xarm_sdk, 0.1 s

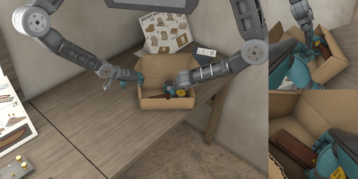R 118 -109 17, 2 1 -100, 87 49 2, 47, tips 15 16 124, 21 78 125, 4 77 125, -13 77 121. L 28 76 132, 42 -5 -91, -28 94 -18, 70, tips 15 -4 125, 21 -89 125, 4 -89 125, -13 -89 121. Base. Camera -967 -103 966, 75 13 -65, 17 -98 1
right.set_servo_cartesian([117.6, -108.9, 17.2, 178.9, -0.2, 119.1])
right.set_gripper_position(412)
right.move_thumb(15.0, 15.8, 123.6)
right.move_index(21.1, 77.7, 125.4)
right.move_middle(3.6, 77.0, 125.3)
right.move_ring(-13.0, 76.6, 121.1)
left.set_servo_cartesian([27.9, 75.9, 132.0, -168.8, 22.5, -159.0])
left.set_gripper_position(617)
left.move_thumb(14.5, -4.3, 124.7)
left.move_index(20.9, -89.1, 125.4)
left.move_middle(3.8, -88.8, 125.0)
left.move_ring(-12.8, -89.4, 121.5)
base.move(0.0, 0.0, 0.0)

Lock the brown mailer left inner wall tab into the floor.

right.set_servo_cartesian([115.6, -109.3, 11.4, 178.5, -0.1, 119.0])
right.set_gripper_position(284)
right.move_thumb(16.3, 35.8, 120.9)
right.move_index(21.1, 67.2, 124.0)
right.move_middle(4.1, 70.1, 123.6)
right.move_ring(-12.7, 74.4, 121.1)
left.set_servo_cartesian([15.9, 104.6, 156.3, -158.3, 16.5, -155.5])
left.set_gripper_position(625)
left.move_thumb(14.6, -3.7, 124.7)
left.move_index(20.9, -89.5, 125.3)
left.move_middle(3.8, -89.2, 125.0)
left.move_ring(-12.8, -89.8, 121.5)
base.move(-0.1, 0.0, 0.0)
